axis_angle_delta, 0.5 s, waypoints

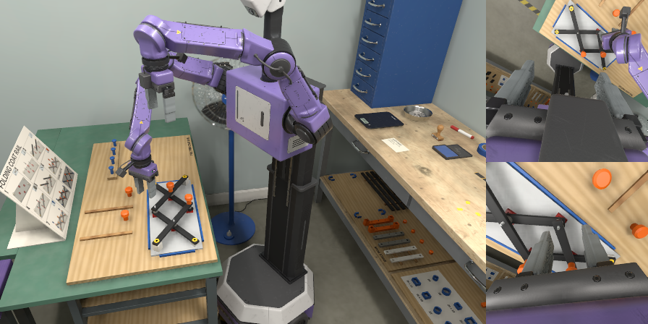R 529 -105 137, -1 0 -100, 42 -91 -1, 44. L 521 75 529, 0 0 -100, 0 -100 0, 94. Base. Camera 948 993 1001, -52 -66 -54, -79 61 2

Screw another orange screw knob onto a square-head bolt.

right position: 7.9 -4.0 -4.7; rotation: 0.00 -0.01 1.00 43.1
left position: 0.0 0.0 0.0
base: 0.0 0.0 0.0
